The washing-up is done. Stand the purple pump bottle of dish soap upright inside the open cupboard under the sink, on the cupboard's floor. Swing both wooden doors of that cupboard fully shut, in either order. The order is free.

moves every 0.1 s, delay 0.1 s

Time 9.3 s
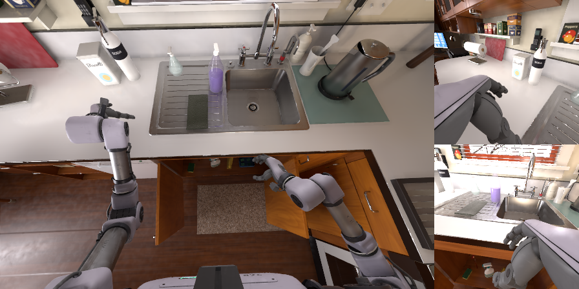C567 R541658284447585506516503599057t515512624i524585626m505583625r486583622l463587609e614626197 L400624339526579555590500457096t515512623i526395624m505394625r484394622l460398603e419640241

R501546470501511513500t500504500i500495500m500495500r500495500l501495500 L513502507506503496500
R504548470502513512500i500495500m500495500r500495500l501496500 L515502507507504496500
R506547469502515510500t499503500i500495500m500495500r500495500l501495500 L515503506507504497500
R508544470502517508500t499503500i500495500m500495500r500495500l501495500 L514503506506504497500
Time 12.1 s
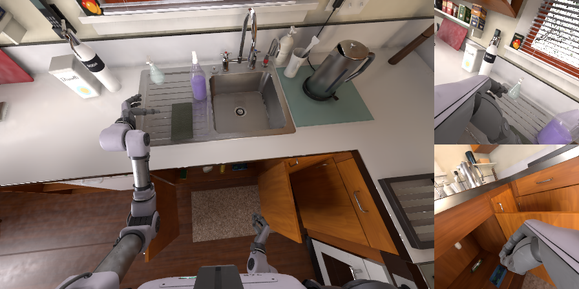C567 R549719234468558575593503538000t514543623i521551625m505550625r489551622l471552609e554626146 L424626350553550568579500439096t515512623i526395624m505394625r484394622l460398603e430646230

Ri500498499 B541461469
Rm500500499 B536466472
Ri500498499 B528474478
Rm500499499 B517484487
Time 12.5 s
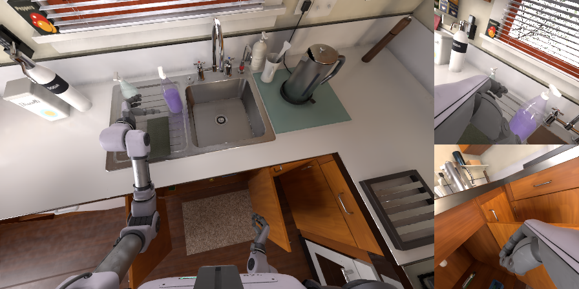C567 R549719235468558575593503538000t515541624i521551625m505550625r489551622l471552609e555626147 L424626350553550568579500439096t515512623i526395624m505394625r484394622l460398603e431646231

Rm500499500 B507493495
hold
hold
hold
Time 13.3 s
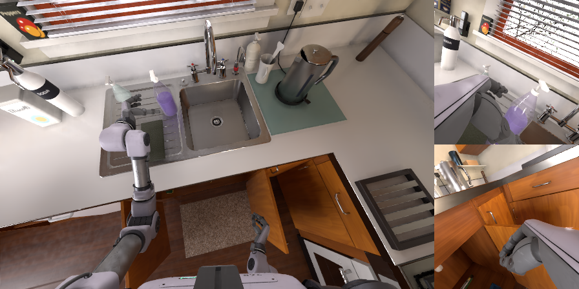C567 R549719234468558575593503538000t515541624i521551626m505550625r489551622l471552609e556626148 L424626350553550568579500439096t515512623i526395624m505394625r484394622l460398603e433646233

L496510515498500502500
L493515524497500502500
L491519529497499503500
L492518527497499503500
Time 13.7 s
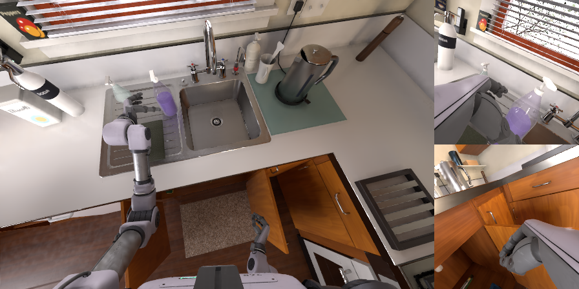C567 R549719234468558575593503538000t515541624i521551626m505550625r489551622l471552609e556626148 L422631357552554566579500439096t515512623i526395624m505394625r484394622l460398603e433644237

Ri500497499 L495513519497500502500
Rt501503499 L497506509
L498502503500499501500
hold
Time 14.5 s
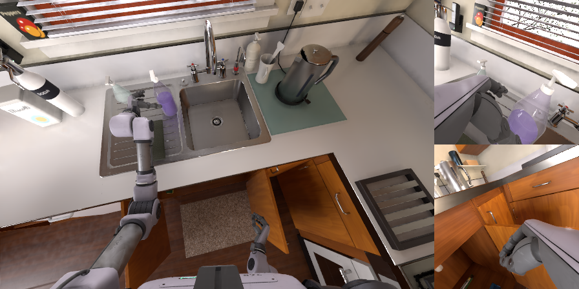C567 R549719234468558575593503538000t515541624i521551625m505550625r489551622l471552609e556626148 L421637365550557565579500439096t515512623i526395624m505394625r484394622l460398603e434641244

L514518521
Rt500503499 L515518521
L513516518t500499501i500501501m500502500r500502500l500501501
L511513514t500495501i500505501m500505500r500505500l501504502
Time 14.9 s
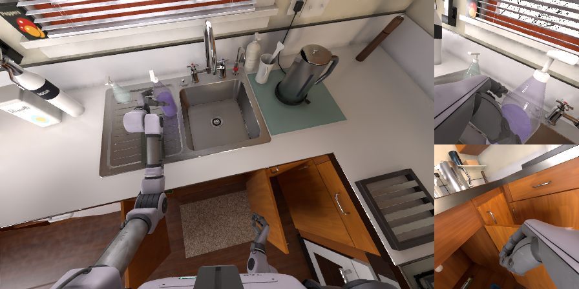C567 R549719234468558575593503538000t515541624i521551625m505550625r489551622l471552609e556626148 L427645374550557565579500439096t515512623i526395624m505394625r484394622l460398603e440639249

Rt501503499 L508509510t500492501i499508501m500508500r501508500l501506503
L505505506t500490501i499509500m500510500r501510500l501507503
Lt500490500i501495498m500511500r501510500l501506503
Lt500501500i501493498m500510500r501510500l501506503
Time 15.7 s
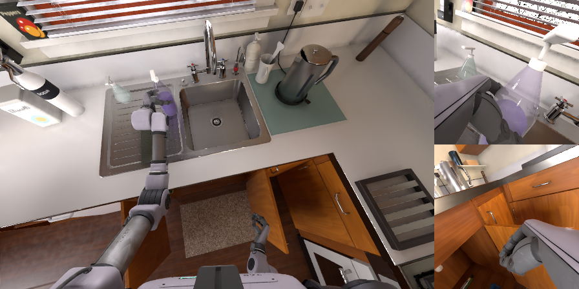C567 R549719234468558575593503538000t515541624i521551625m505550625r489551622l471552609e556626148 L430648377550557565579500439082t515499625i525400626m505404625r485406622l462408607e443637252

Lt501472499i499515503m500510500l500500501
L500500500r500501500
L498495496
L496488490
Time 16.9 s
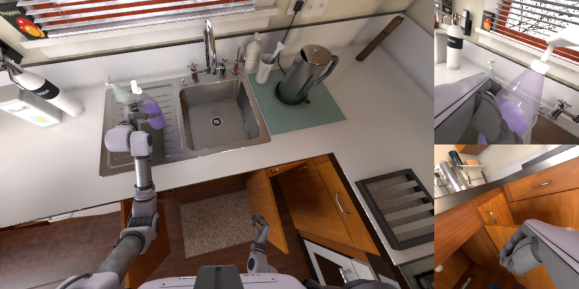C567 R549719234467558575593503538000t515541624i521551625m505550625r489551622l471552609e556626148 L420635347548558566581500441082t514500625i525401627m505406626r485407622l462407608e433646232

L491501448
L492501448
L494501448500500499500t506470499i499513502
L497502448
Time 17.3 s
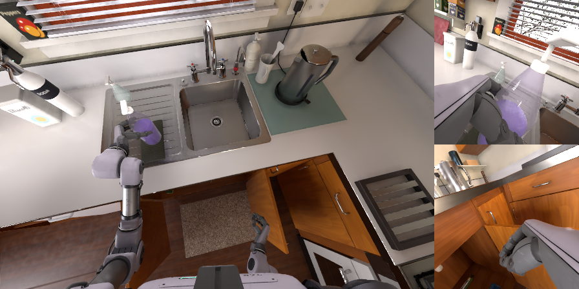C567 R549719234467558575593503538000t515541624i521551625m505550625r489551622l471552609e556626148 L416636325548558566581500442082t514500625i525401627m505406626r485407622l462407608e421648209

L500503447501500500500
L502504448m499506500
L505505451502501500500
L507505456502501499500
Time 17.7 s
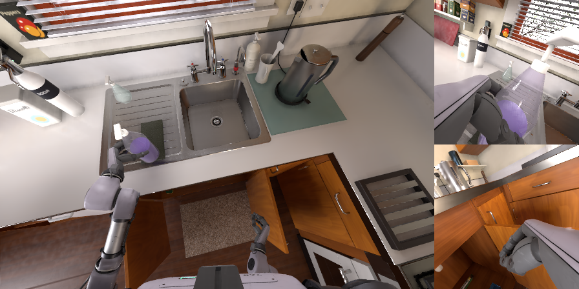C567 R549719234467558575593503538000t515541624i521551625m505550625r489551622l471552609e556626148 L416637303547557567582501442082t515502625i525402627m505407626r485407622l462407608e409641183

L507504466502501499500
L506502478
L503501490
hold
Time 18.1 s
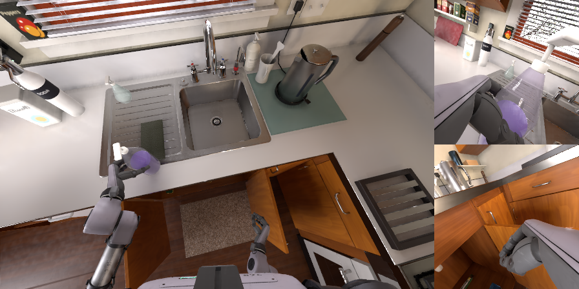C567 R549719234467558575593503538000t515541624i521551625m505550625r489551622l471552609e556626148 L419639290548555568581502442082t515502625i525402627m505407626r485407622l462407608e405630164

hold
hold
L500499500 B499500501
B491501505
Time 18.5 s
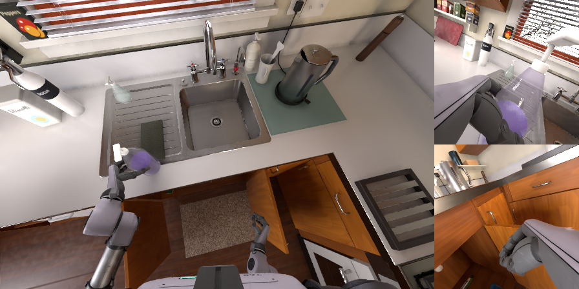C567 R549719234468558575593503538000t515541624i521551625m505550625r489551622l471552609e556626148 L419639290548555568581502441082t515502625i525402627m505407626r485407622l462407608e405629163

B478502514
B462504524
L500501496500500500500 B450504532
B444505535
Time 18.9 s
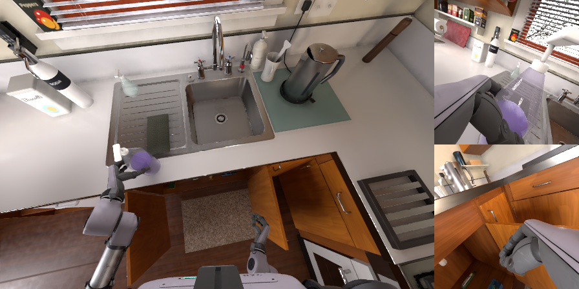C567 R549719235468558575593503538000t515541624i521551625m505550625r489551622l471552609e556626150 L419639290548555568581502441082t515502625i525402627m505407626r485407622l462407608e404629167

B443505536
B446504534
B456503528
B468503520
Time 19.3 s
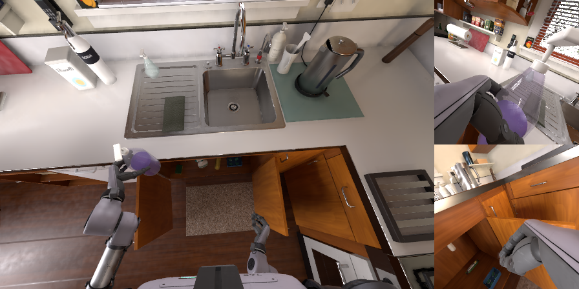C567 R549719234468558575593503538000t515541624i521551625m505550625r489551622l471552609e556626150 L419639290548555568581502441082t515502625i525402627m505407626r485407622l462407608e405629167

B484502510
hold
hold
hold
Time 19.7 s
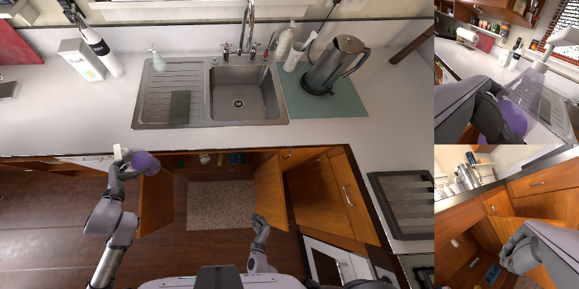C567 R549719234468558575593503538000t515541624i521551625m505550625r489551622l471552609e556626148 L419639290548555568581502441082t515502625i525402627m505407626r485407622l462407608e405629163

hold
hold
hold
hold
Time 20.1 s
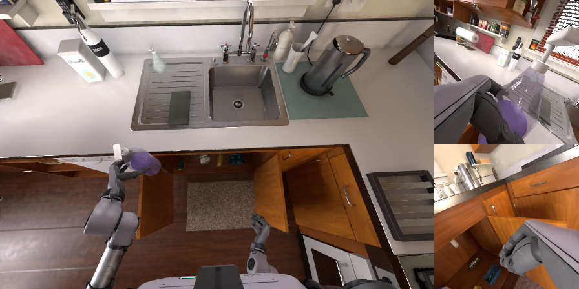C567 R549719234468558575593503538000t515541624i521551625m505550625r489551622l471552609e556626148 L419639290548555568581502441082t515502625i525402627m505407626r485407622l462407608e405629163

R500501500 L500500500
R500504500e500504500 L500503500e499503500
R500507500e500507500 L500506500e498506500
R500510500e500511499 L500510500e498510500
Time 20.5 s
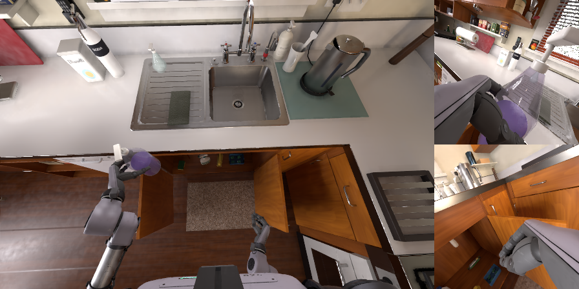C567 R549719234468558575593503538000t515541624i521551625m505550625r489551622l471552609e556625148 L419639290548555568581502441082t515502625i525402627m505407626r485407622l462407608e405629163

R499513500e500514499 L500513500e498513500
R500517501e500517500 L500516500e498517500
R500520501e500520500 L500518500e499519500
R500523500e500522501 L500522500t503469499i499512502e501522500
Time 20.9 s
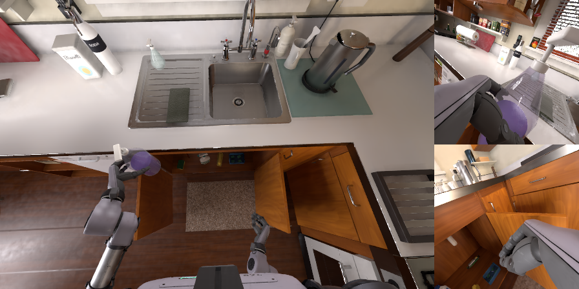C567 R549719234468558575593503538000t515541624i521551625m505550625r489551622l471552609e556625148 L419639290548555568581502441082t515502625i525402627m505407626r485407622l462407608e405628163

R500525500e500524502 L500525500e503523499
R500527500e500525503 L500526500e504524499
R500525500e500524502 L500524500e502523500
R499522501e500522501 L500522501e500522500
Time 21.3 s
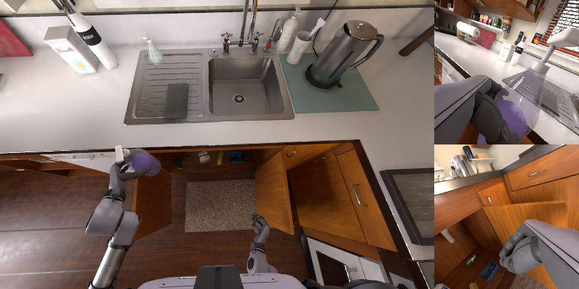C567 R549720234468558575593503538000t515541624i521551625m505550625r489551622l471552609e556626149 L419641290548555568581502441082t514502625i525402627m505407626r485407622l462407608e406629163

R499522500e500522500 L499521500t506468499m499506500e499521500
R499521500e500521500 L500520500e499521500
R500522500e500522500 L500521500e499521500
R500520500e500520499 L500519500e498520501
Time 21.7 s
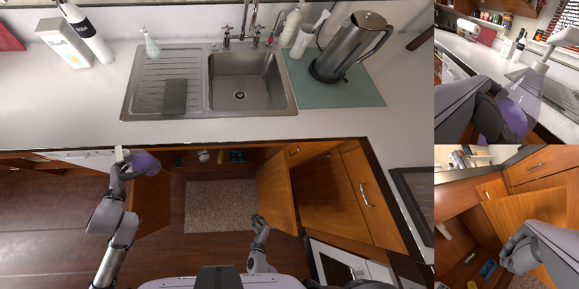C567 R549720234468558575593503538000t515541624i521551625m505550625r489551622l471552609e556626149 L419641290548555568581502441082t515502625i525402627m505407626r485407622l462407608e407629163

R500521501e500521500 L500520500e499520500
R500520500e500520499 L500519500e499520500
R500521500e500521500 L500521500e500521500
R500521500e500521500 L500520500e499521500
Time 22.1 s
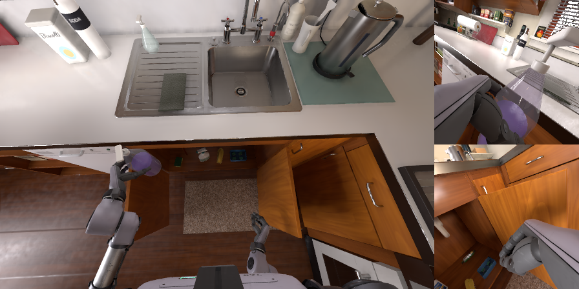C567 R549720234468558575593503538000t515541624i521551625m505550625r489551622l471552609e556626149 L419641290548555568581502441082t515502625i525402627m505407626r485407622l462407608e407629163

R500521501e500521500 L500520500e498521500
R500522500e500522500 L500520500e499521500
R499522500e500522500 L500521500e499522500
R500520500e500521499 L500520500e498521501
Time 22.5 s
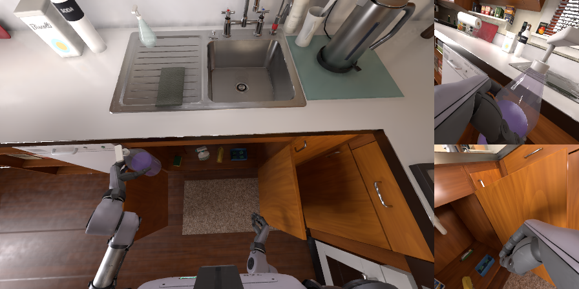C567 R549721234468558575593503538000t515541624i521551625m505550625r489551622l471552609e556626149 L419641290548555568581502441082t515502625i525402627m505407626r485407622l462407608e407629163

R500521500e500521500 L500521501e499521500
R500522500e500521501 L499521500e500521500
R500521501e500521501 L500520500e499520500
R500521501e500521500 L500520500e498521500
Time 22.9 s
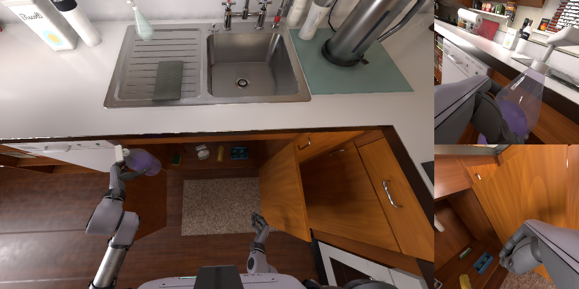C567 R549720234468558575593503538000t515541624i521551625m505550625r489551622l471552609e556626149 L419641290548555568581502441082t515502625i525402627m505407626r485407622l462407608e407629163

R499522500i500498499e500522500 L500521500e499522500
R499521500e500522499 L500521500e499522500
R500522500e500522500 L500521500e499522500
R500522500e500522501 L500521500e499521500
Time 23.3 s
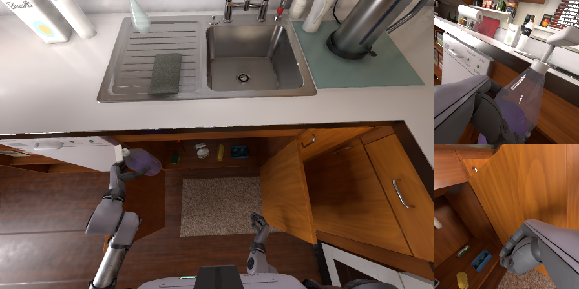C567 R549720234468558575593503538000t515541624i521551625m505550625r489551622l471552609e556626149 L419641290548555568581502441082t515502625i525402627m505407626r485407622l462407608e407629163

R500522501e500522500 L500521500e499521500
R500521501e500522500 L500521500e499521500
R500521500e500521500 L500521500e499521500
R500521500e500521500 L499520500e499521500
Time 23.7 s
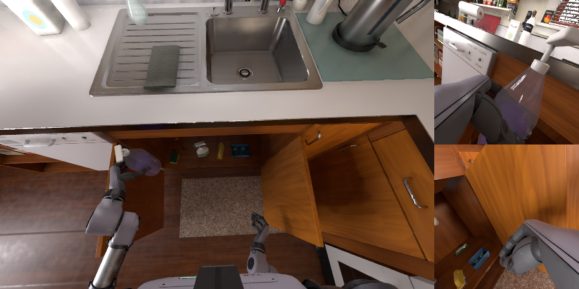C567 R549720235468558575593503538000t515541624i521551625m505550625r489551622l471552609e556626149 L419641290548555568581502441082t515502625i525402627m505407626r485407622l462407608e407629163

R499521500e500521500 L500519500e498520501
R499522500e500522500 L500521501e499521500
R500521500e500521500 L500521501e500521500
R500521500e500521500 L500520500e499521500
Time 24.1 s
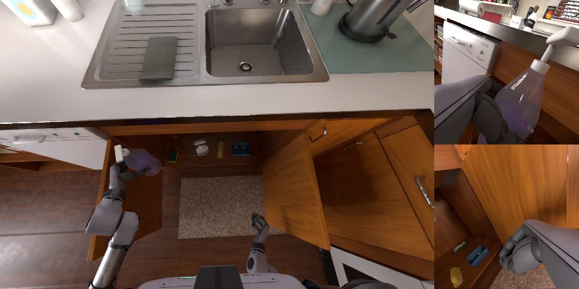C567 R549720234468558575593503538000t515541624i521551625m505550625r489551622l471552609e556626149 L419641290548555568581502441082t515502625i525402627m505407626r485407622l462407608e407629163

R500521501e500521500 L500520500e498520500
R500522500e500521500 L500521500e499521500
R500522500e500522500 L499522500e500522500
R500521500i500497499e500521499 L500520500e498521500
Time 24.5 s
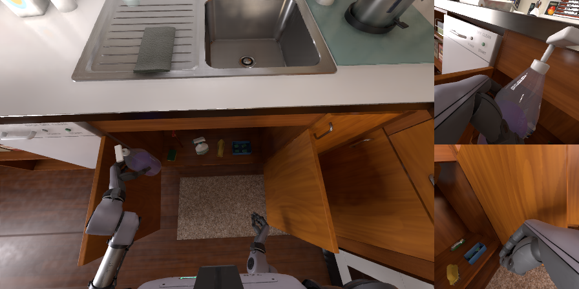C567 R549720234468558575593503538000t515541624i521551625m505550625r489551622l471552609e556626149 L419641290548555568581502441082t515502625i525402627m505407626r485407622l462407608e407629163

R500518501e500519498 L500517500e495519501
R499515501e499517496 L500514500e493518502
R499511500e499512497 L500510500e495513501
R499508500e500508499 L499507500e500509500
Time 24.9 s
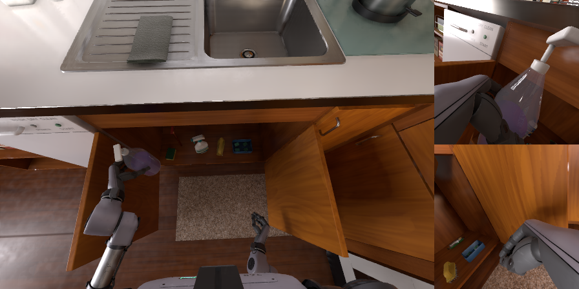C567 R549719235468558575593503538000t515541624i521551625m505550625r489551622l471552609e556625148 L419639290548555568581502441082t515502625i525402627m505407626r485407622l462407608e405628163

R500504500e500504501 L500504500e501504500
hold
hold
hold
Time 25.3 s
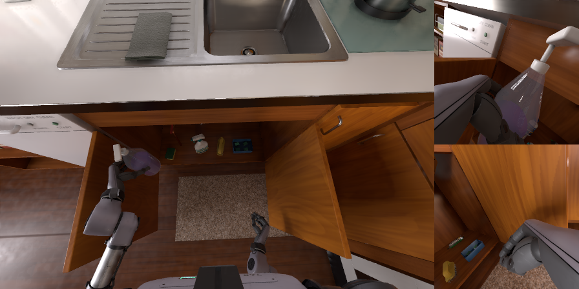C567 R549718234468558575593503538000t515541624i521551625m505550625r489551622l471552609e556626148 L419639290548555568581502441082t515502625i525402627m505407626r485407622l462407608e405629163

R500501500
R500504500e500504500 L500503500e498503500
R500510500e500510500 L500509500i499511502m499505500e498509500
R500518501e500518500 L500517500e499517500
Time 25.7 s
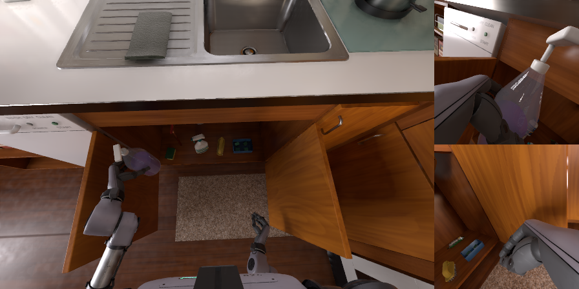C567 R549719234468558575593503538000t515541624i521551625m505550625r489551622l471552609e556625148 L419639290548555568581502441082t515502625i525402627m505407626r485407622l462407608e405629163

R500524501e500523502 L500522500m499505500e502522500
R500528500e500526504 L500528501m499506500e506525499
R500525500e500523502 L500525501m499506500e504523500
R500522501e500522500 L500521500m499506500e500521500
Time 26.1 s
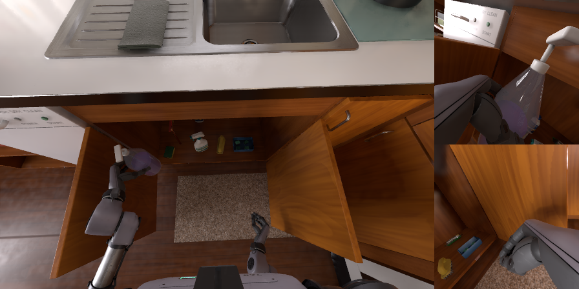C567 R549720234468558575593503538000t515541624i521551625m505550625r489551622l471552609e556625149 L419641290548555568581502441082t515502625i525402627m505407626r485407622l462407608e406629163

R499522500e500521500 L500520500m499506500e498521500
R499522500e500522500 L499522500m499506500e499521500
R499521500e500521500 L499521500m499506500e499521500
R500521501e500521500 L500520500m499506500e499521500
